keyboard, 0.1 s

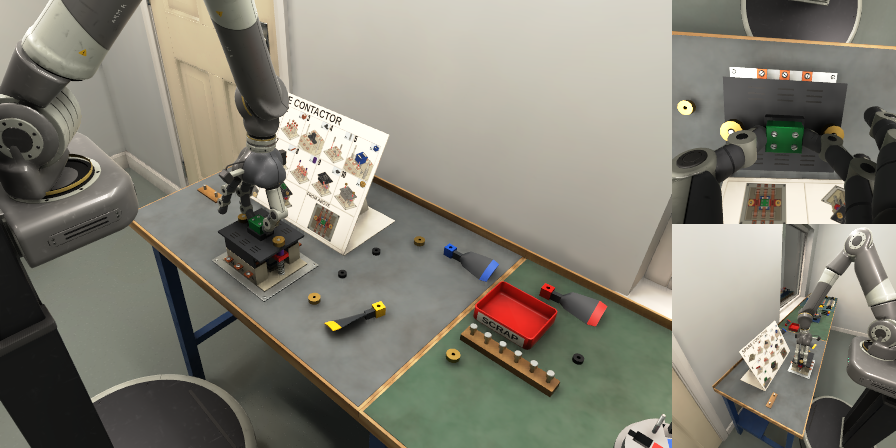R -179 703 953, -11 99 -8, -71 -2 70, 32, tips 0 -29 174, 30 95 176, 0 27 176, -30 95 176. Base. Camera 831, -1 60 80, 100 1 0

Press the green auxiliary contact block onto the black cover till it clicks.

> r2 x15
